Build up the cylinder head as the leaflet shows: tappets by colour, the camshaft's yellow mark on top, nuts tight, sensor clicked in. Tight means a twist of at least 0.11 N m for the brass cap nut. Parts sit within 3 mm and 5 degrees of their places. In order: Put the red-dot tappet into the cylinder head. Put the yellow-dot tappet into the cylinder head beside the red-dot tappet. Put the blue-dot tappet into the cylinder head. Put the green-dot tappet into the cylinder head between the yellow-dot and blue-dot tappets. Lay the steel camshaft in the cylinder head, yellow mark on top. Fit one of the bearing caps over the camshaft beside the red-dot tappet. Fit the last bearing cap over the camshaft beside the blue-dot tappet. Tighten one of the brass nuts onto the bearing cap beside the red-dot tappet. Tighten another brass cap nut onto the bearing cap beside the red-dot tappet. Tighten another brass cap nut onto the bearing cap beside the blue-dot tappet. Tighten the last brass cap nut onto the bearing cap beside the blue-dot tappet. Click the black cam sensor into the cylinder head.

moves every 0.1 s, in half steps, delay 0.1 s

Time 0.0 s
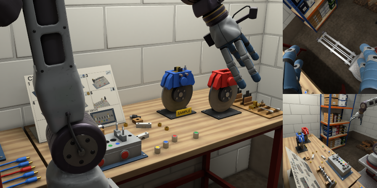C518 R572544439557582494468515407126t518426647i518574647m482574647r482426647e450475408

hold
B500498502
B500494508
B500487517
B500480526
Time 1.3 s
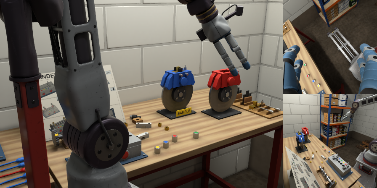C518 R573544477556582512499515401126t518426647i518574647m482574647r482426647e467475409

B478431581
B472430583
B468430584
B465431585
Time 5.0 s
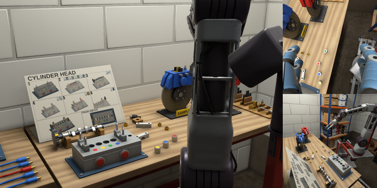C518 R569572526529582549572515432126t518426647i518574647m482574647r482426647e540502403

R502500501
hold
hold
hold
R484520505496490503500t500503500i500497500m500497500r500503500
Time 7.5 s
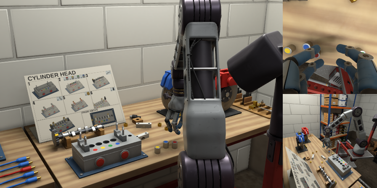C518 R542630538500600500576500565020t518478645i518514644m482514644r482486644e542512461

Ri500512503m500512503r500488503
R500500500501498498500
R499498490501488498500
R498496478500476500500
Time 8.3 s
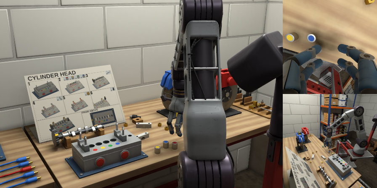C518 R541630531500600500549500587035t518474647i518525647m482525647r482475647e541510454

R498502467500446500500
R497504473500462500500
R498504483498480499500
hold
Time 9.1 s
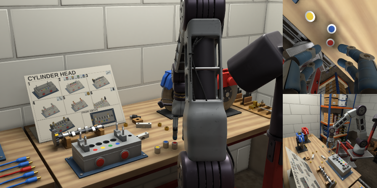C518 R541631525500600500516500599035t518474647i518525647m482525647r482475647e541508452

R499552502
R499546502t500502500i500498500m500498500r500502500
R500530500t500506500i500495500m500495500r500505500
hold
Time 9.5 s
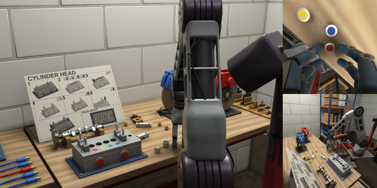C518 R541641525500600499516501599031t518477647i518523647m482523647r482477647e541511458

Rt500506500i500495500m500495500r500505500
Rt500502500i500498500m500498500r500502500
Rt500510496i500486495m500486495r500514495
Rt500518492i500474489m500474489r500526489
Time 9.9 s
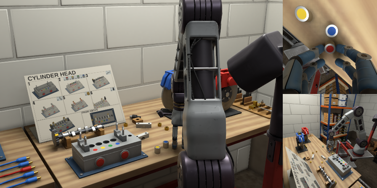C518 R541641525500600500516500599020t518482646i518519646m482517646r482483646e541511458

Rt500522489i500469484m500471485r500529485
R499496502t500519492i500472487m500484492r500516492
R499474502t500517493i500476489m500489495r500511495
R500444500502498501500t500514495i500479492m500492497r500508497
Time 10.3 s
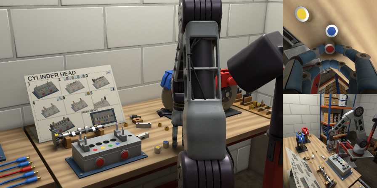C518 R541639525500600500516500599018t518484646i518517646m482505641r482495641e541511457

R500406500502492501500t500512495i500482493m500495498r500505498
R496380503500486500500t500511496i500485494m500497499r500503499
R482370499500482500500t500509497i500488496m500500501r500500501
R463380493500478500500t500507498i500490497m500502501r500498501
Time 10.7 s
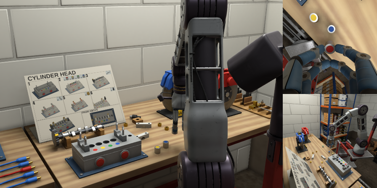C518 R540617525500600501508499600019t518483646i518518646m482507643r482493643e541506443

R425416479498476499500t500506498i500492498m500503501r500497501
R393454470498474499500t500505499i500494499m500505502r500495502
R372484463500472500500t500504499i500495499m500505502r500495502
R369496464499470502500t500503500i500496499m500505502r500495502
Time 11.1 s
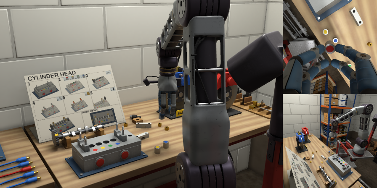C518 R521605520501600501490499599020t518483647i518519647m482511645r482489645e537504434

R367500463499470502500t500502499m500504501r500496501
R367502463499470502500i500497499
R366502462499470502500t500502499m500502500r500498500
R367502463499472502500i500498499m500502500r500498500
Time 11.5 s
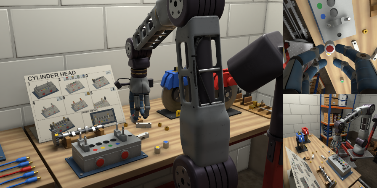C518 R494605512501600500469500595021t518482647i518519647m482515646r482485646e532504434

R367502463499474502500t500504499i500494498m500498499r500502499
R369508464499476502500t500507498i500490497m500494498r500506498
R381532466499480502500t500509497i500487495m500491497r500509497
R402558471499484502500t500508497i500488496m500494498r500506498
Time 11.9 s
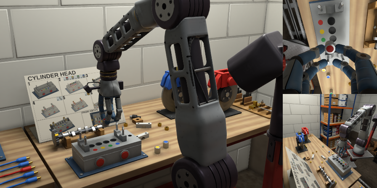C518 R468607505501600500454500589019t518483647i518518647m482510644r482490644e523506437

R441570483499490502500t500506498i500491497m500499500r500501500
R476562494t500504499i500493498m500503502r500496502
R497538501t500503499i500495499m500505502r500495502
Rt500503499i500496499m500505502r500495502
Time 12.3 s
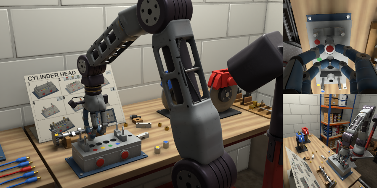C518 R460619502501600500450500586020t518483647i518518647m482511645r482489645e516509442

Rt500502499i500497499m500504501r500496501
Rm500503501
Ri500497499m500503500r500498500
R501506498i500498499r500498500
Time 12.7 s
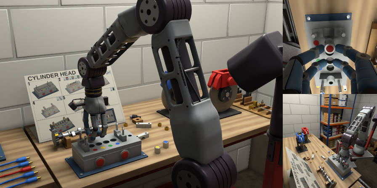C518 R460619502500600500450500586021t518482647i518519647m482515646r482485646e516509442

R500518496t500503499i500496499m500499500r500501500
R500526496t500506498i500491497m500495499r500505499
R501526498t500509497i500487495m500491497r500509497
R500522500t500508497i500488496
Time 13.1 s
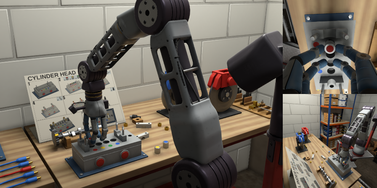C518 R460623502500600500450500586019t518483647i518518646m482511645r482489645e515509443

R500518500t500507498i500491497m500498499r500502499
R500514500t500505498i500493498m500503501r500497501
Rt500504499i500494499m500505502r500495502
R500502500t500503499i500495499m500505502r500495502
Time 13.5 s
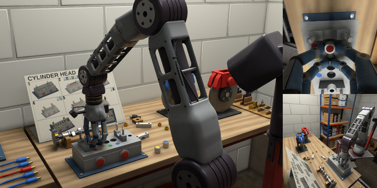C518 R460626502500600500450500586020t518483647i518519647m482511644r482489644e514510444

Ri500496499
Rt500503499m500503501r500497501
Rt500502499i500497499
R500500500t500501500i500499500m500499500r500501500
Rt500499500i500501500
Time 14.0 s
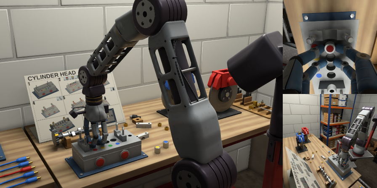C518 R460626502500600500450500586021t518482647i518519647m482514646r482486646e514510444

Rm500500499r500500499
Rt500499500i500501500m500501500r500499500
Rt500499500i500501500m500502500r500498500
Rt500497500i500504500m500504500r500496500
Rt500496500i500505500m500506501r500493501
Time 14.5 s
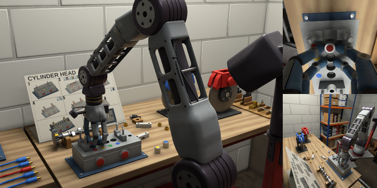C518 R460626502500600500450500586024t518480647i518520647m482515645r482485645e514510444

Ri500503500m500506501r500493501
Rm500505501
R500496500
R500474500
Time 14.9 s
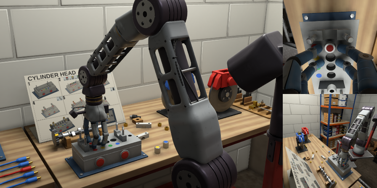C518 R460626502500600500450500586031t518477647i518524647m482521646r482479646e514510444

R502446501499500502500i500501499m500502500r500498500
R518414505494502510500t500498499i500502499m500504500r500496500
R539398512488504521500
R577414522484506530500i500501500
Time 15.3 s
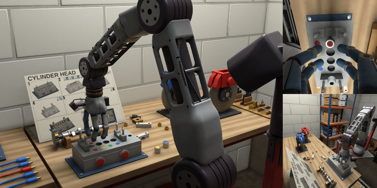C518 R462613502496600497450500587033t518476647i518525646m482524646r482476646e522506439

R607448530481508535500t500499500
R627476534480508539500
R634490535479510541500
R635498536478510543500
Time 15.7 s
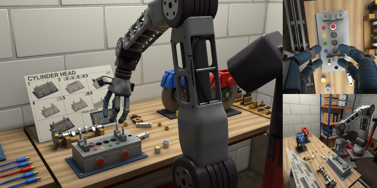C518 R483603508470594485455500589035t518475646i518526646m482526646r482474646e534504437

R633504537480510544500
R626524533481508542500
R613550531483508539500
R578586520486506533500
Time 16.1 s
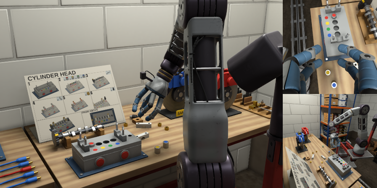C518 R509605514442577476461500592035t518475646i518526646m482526646r482474646e544508451

R543608510489506528500
R514602503493504517500
R504574500
R500538500500500500500
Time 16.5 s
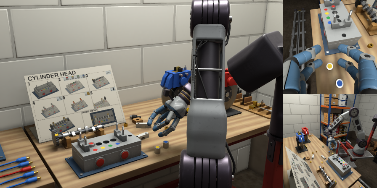C518 R517624517428564473465500594035t518475646i518526646m482526646r482474646e551517468

hold
R500502500
hold
hold
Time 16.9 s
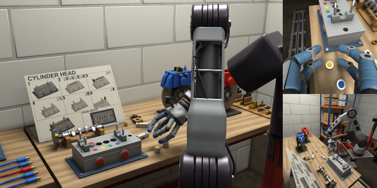C518 R517627517428564473465500594035t518475646i518526646m482526646r482474646e551518470

R499520497
R500542496
R499554497
R501548498t500501500i500499500m500499500r500501500
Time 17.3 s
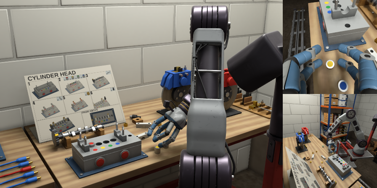C518 R517634516428564473465500594035t518475646i518526646m482526646r482474646e552520474

R500530500t500504500i500496500m500496500r500504500
R500512500
Rt500504500i500496500m500496500r500504500
Rt500504500i500496500m500496500r500504500
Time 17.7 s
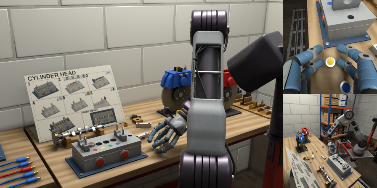C518 R516638516428564473465500594027t518479646i518522646m482522646r482478646e552522476

Rt500504500i500496500m500496500r500504500
Rt500501500i500499500m500499500r500501500
Rt500508497i500488496m500488496r500512496
Rt500517493i500475489m500474489r500526489
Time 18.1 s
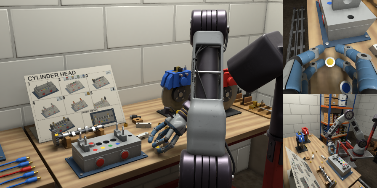C518 R516638516428564473465500594017t518483646i518517645m482518646r482482646e552522476

Rt500524488i500466481m500463480r500536480
R500496500t500515493i500479488m500467483r500532483
R500478500t500490504i500514506m500500501r500500501
R500452500t500489505i500515507r500500502
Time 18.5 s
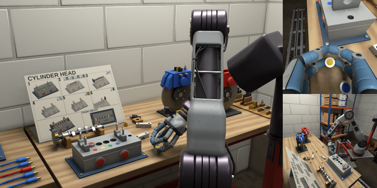C518 R516636516428564473465500594000t518492643i518504641m482517646r482483646e552521475

R500420500500502500500t500490504m500500501
R497394501t500496501i500506502
R494382499500504500500m500498500
R481384497500506500500r500503499
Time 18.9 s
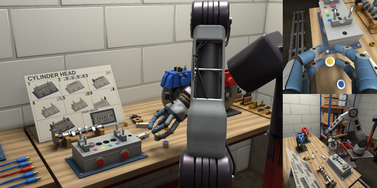C518 R516617516428565474466500594019t518482646i518517647m482519648r482481648e549513462

R451404489499508502500t500501500m500497499
R418430482499508502500r500504498
R393466475499508502500m500496499
R385488473500508500500
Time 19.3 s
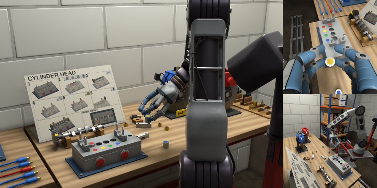C518 R502602513427565478471500596018t518483646i518517647m482519647r482482647e543507449

R381500471500508500500m500495498
R381500471500508500500r500504499
R381504471499508502500
R385512473501508503500m500495498
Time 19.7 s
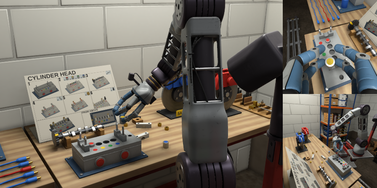C518 R477602507426565482476500597018t518483646i518517647m482518647r482481647e537506442

R401538477502508501500r500505498
R423562482500506500500
R457568490r500506498
R486556497m500494498
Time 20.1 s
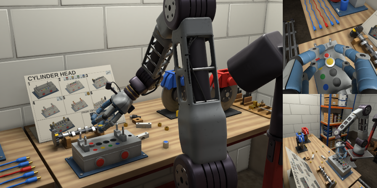C518 R461612503425564485480500598018t518483646i518517647m482518647r482482647e531507446

R500534500
Rr500506498
Rr500507498
hold
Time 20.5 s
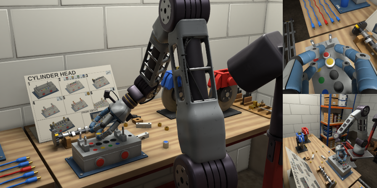C518 R461616503425564485480500598018t518483646i518517647m482518647r482482647e530508449

hold
R498512499m500493498r500507498
R497522498
R497526498r500508498
R500522500
R500520500
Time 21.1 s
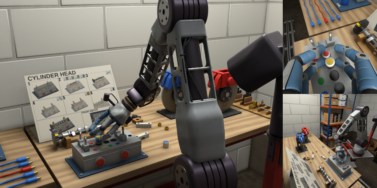C518 R460620503425564485480500598018t518483646i518517647m482518647r482482647e528510452

R501518498m500492498
hold
hold
Rr500508498
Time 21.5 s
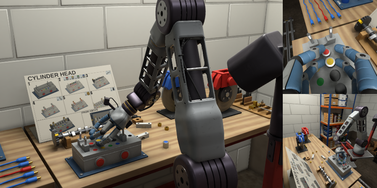C518 R460623503425564485480500598018t518483646i518517647m482518647r482482647e528510454

hold
Rm500491497
Rt500496500i500503500m500495498r500504498
Rt500494500i500506500m500498498r500501498
Ri500505500m500499498r500500498
Rm500500498r500500498
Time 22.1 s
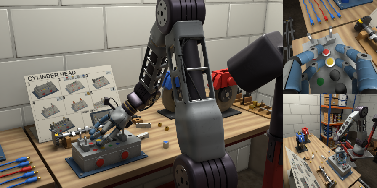C518 R460623503425564485480500598028t518478646i518522647m482519646r482481646e528510454

Rm500500499r500500499
Rm500501499r500499499
R500486500m500501500r500498500
R499462502m500502501r500497501
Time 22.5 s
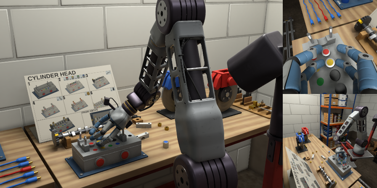C518 R460622503425564485480500598030t518477646i518523647m482520645r482480645e528510453

R507432504502502497500t500497500i500503500m500505501r500495501
R520404509502504492500m500505501r500495501
R548404520502506488500i500502500r500497501
R583434532503506483500
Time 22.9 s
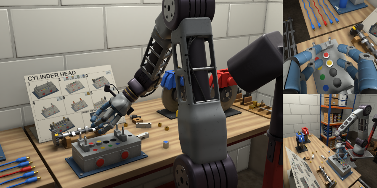C518 R465606505428568488483500598035t518475646i518525647m482524646r482475646e533505440

R607470541503506479500
R619490545502508476500
R620500548503508474500
R620502548503508474500
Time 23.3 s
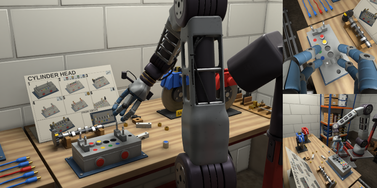C518 R488602514439579493488500599035t518474646i518525647m482525646r482475647e538504437

R620502548503508474500
R621504546501508473500
R614520545501508473500
R603546541502508476500
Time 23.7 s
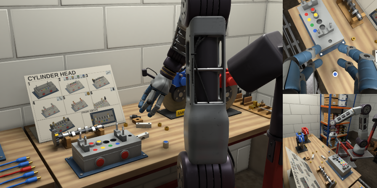C518 R513603523454589497494500600035t518474646i518525647m482525646r482475647e541505440

R577578531501508478500
R543606517501506482500
R515610506501504487500
R503588499
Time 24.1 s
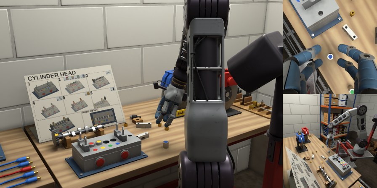C518 R524622528464593499498500600035t518474646i518525647m482525646r482475647e543508451

R500552500500500496500
R500524500
hold
hold
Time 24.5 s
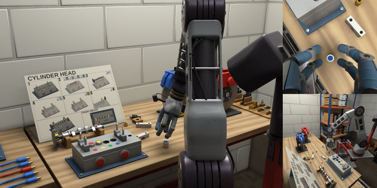C518 R524629528466594499498500600035t518474646i518525647m482525646r482475647e543510455

hold
R499520502
R499542502
R499554502
R500548500t500501500i500498500m500499500r500502500
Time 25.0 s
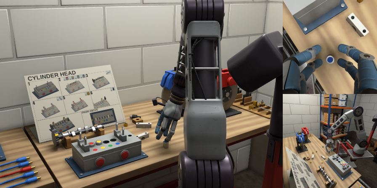C518 R524635528466594499498500600035t518474646i518525647m482525646r482475647e543512459

R500530500t500504500i500495500m500496500r500505500
Rt500504500i500495500r500505500
Rt500504500i500495500m500496500r500505500
R500500500t500504500i500495500m500496500r500505500
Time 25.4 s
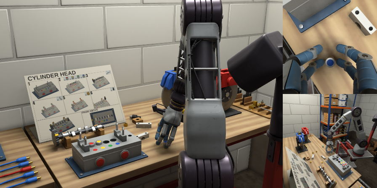C518 R524639528466594499498500600026t518479646i518520647m482521646r482480647e543513462

Rt500504500m500496500
Rt500507498i500488496m500489497r500512496
Rt500516493i500475488m500475489r500526488
R500496500t500521489i500469482m500467482r500533481
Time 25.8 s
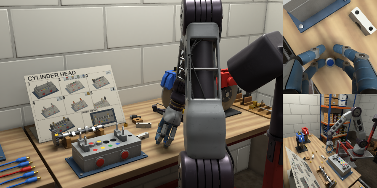C518 R524639528466594499498500600002t518489644i518507642m482518646r482484646e543513462

R500474500t500494503i500510504m500499501r500499501
R500444500m500499501
R499408502500492500500i500514506
R496382500500486500500t500497501m500497500
